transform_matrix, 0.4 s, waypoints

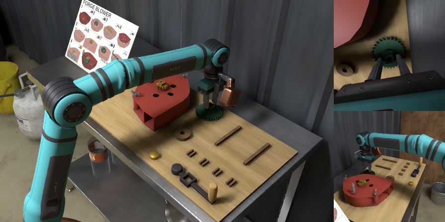R 809 6 65, 0 0 -100, 99 17 0, 38. Base. Camera 47 -880 959, 42 66 -63, 84 -54 0
matrix: -0.168 0.986 -0.001 0.809 0.986 0.168 0.001 0.006 0.002 -0.001 -1.000 0.065; gripper: 0.038
base: 0.000 0.000 0.000

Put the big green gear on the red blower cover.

matrix: -0.168 0.986 -0.002 0.809 0.986 0.168 0.001 0.006 0.002 -0.002 -1.000 0.053
